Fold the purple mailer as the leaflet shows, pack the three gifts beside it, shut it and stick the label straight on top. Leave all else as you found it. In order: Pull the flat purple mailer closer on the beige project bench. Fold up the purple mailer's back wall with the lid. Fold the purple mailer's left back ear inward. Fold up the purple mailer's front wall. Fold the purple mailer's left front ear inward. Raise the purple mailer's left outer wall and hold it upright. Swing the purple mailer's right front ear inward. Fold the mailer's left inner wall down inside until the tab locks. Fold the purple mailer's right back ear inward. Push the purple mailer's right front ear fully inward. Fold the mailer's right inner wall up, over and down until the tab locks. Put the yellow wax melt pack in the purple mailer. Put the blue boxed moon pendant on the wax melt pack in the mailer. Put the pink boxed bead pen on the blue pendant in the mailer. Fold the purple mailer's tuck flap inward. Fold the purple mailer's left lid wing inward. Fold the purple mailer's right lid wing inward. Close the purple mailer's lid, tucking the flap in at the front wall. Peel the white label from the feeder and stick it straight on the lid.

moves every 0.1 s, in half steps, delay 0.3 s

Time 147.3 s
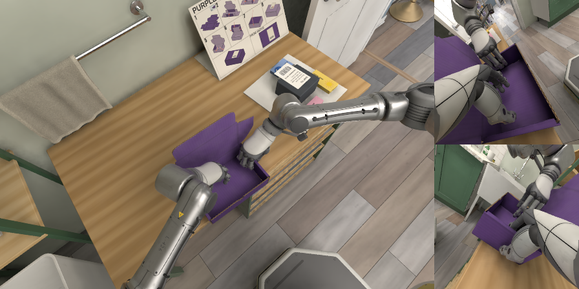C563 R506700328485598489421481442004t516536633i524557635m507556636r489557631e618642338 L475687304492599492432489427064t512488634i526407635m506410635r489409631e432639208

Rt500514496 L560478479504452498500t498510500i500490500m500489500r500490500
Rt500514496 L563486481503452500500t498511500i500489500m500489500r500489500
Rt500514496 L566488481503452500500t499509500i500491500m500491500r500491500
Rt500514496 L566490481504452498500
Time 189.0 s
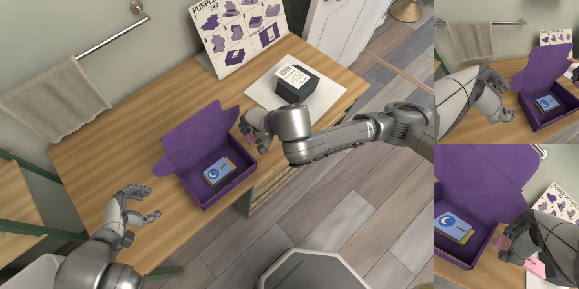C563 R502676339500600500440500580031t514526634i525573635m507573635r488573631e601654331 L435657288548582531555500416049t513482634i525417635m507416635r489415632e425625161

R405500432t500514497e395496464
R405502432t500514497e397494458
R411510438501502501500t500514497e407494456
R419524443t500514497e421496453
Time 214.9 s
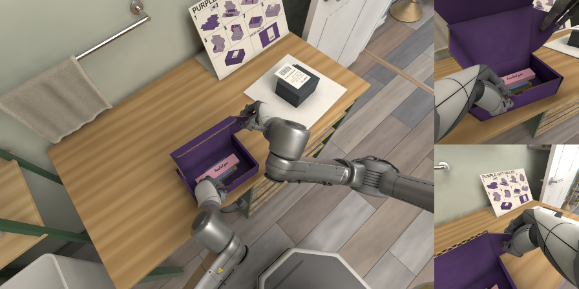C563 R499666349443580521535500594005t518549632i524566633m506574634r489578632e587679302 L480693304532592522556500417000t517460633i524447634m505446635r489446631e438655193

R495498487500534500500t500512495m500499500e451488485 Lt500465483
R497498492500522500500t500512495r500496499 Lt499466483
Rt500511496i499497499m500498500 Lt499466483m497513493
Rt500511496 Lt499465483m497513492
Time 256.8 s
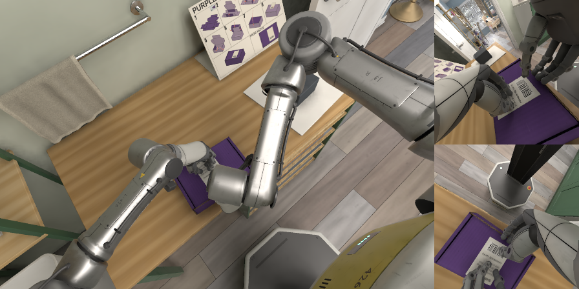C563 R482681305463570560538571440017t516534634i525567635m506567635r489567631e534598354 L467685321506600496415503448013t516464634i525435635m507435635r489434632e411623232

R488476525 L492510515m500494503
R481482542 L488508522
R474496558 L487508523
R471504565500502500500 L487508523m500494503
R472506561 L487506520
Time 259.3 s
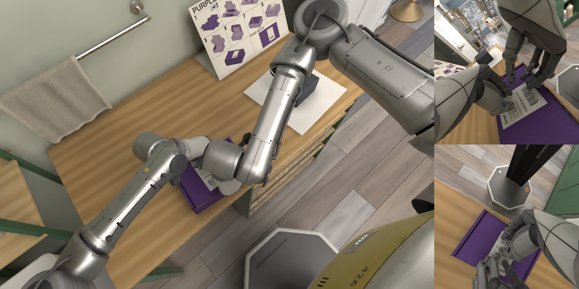C563 R487677316469577555537563432022t516534635i525568636m506576638r489568631e549592364 L471682322506600496415503448015t516464635i525435635m506431637r489434632e410622233

R561470612474526490500t498489500i500511500m500510500r500511500 L497494497
R559470610474528490500t498489500i500511500m500511500r500511500e609478520 L490456493t500501500i500499500m500499500r500499500
R556468605473530491500m500507500 L465440479t499505500i500496500m500496500r500495500
R550468602474530493500 L437444462t499508500i500492500m500492500r500492500
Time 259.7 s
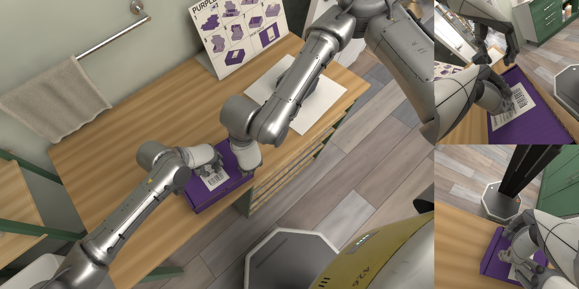C563 R504670335485590541529543415045t514521634i525581636m506581635r489582631e575588372 L472684318506600496415503448013t516464635i525435635m507435635r489434632e410623231

R547470600476532494500m500501500 L417452452t498510500i500490500m500490500r500490500
R543472593477532495500 L407456448t498511499i500489500m500489500r500490500
R528482558484522497500 L408458444499494501500t498511499i500489500m500489500r500489500e488454430
R512492522 L412460439500486503500t498511500i500489500m500489500r500489500e492452423
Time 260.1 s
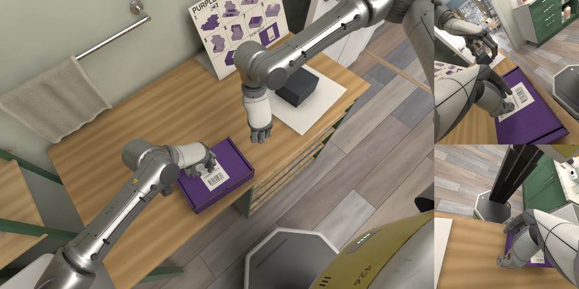C563 R514665353495596526514527405059t512514634i525589636m506588635r489589631e594585374 L463674313506600496415503448024t515469635i525429635m507429635r489428632e406614221

L415458433502474504500t499509500i500491500m500491500r500491500
L420458427502466507500
L423456424503462508500
L431460430503462508500
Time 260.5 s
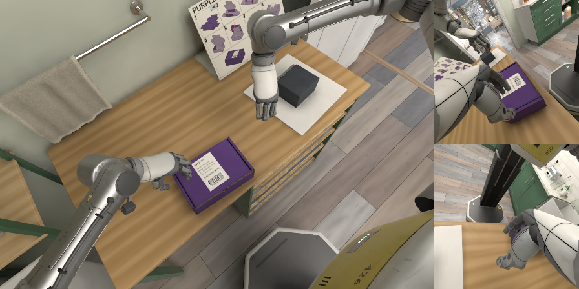C563 R519662364499599517502517401059t512513634i525589636m506589635r489589631e599585373 L444665302505600497418502442052t513483634i525415636m507415635r489414632e404604203

L457474455502474504500
L485490484
hold
hold
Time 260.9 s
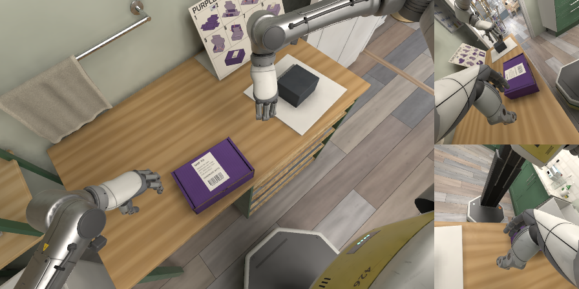C563 R519662363499598517502517402059t512513634i525589636m506589635r489589631e598585373 L429657288500600501436500423059t512487634i525411636m507411635r489411632e407594183

hold
R503498497
R504498496
R501498496
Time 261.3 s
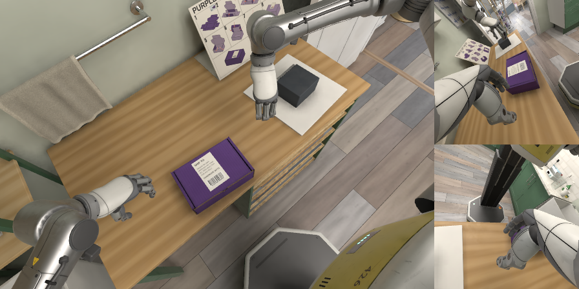C563 R519662363500598517502517402059t512513634i525589636m506589635r489589631e598585373 L428657287500600500438500422059t512487634i525411636m507411635r489411632e407594182

hold
R501498499
hold
hold
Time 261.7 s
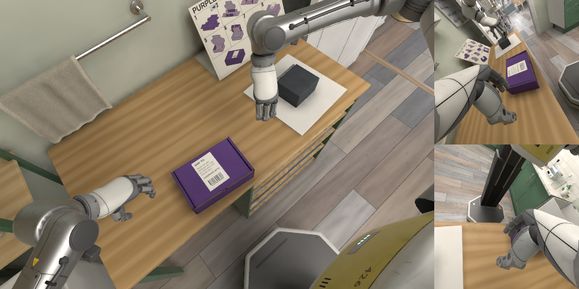C563 R519662363499598518502518402059t512513634i525589636m506589635r489589631e598585373 L428657287500600500438500422059t512487634i525411636m507411635r489411632e407594182

hold
hold
hold
hold
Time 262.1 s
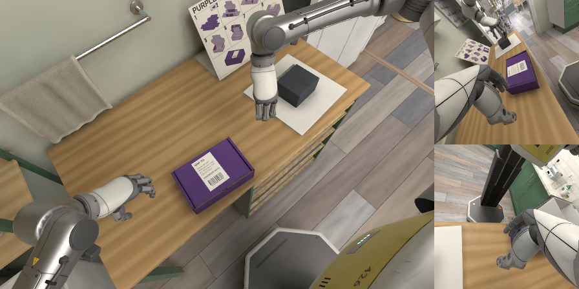C563 R519662363500598518502518402059t512513634i525589636m506589635r489589631e598585373 L428657287500600500438500422059t512487634i525411636m507411635r489411632e407594182

hold
hold
hold
hold
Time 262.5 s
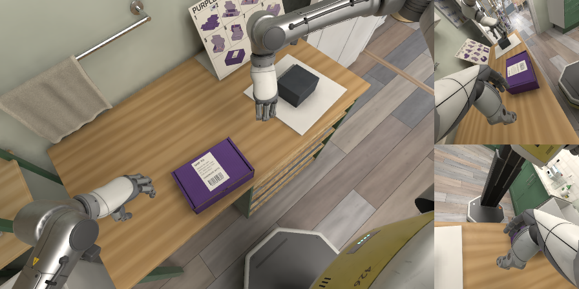C563 R519662363500598518502518402059t512513634i525589636m506589635r489589631e598585373 L428657287500600500438500422059t512487634i525411636m507411635r489411632e407594182

done
